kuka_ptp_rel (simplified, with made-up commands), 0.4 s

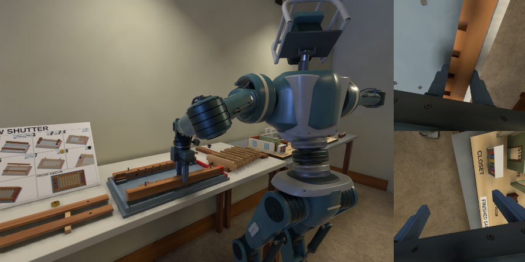R joints 74 88 -76 126 -91 89 -71, 329 -373 158, 0 0 -100, 95 32 0, 110. L joints 98 135 -119 137 -112 79 113, 140 455 65, -1 2 -100, -96 -29 0, 36. Torso joints 422. Base. Camera -532 620 388, 93 -32 -19, -32 -95 0

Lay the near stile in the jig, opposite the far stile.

L: PTP_REL {A1 -2.28, A2 -0.93, A3 -1.18, A4 -0.40, A5 -1.02, A6 -3.16, A7 0.96}
L: GRIP(0.0)
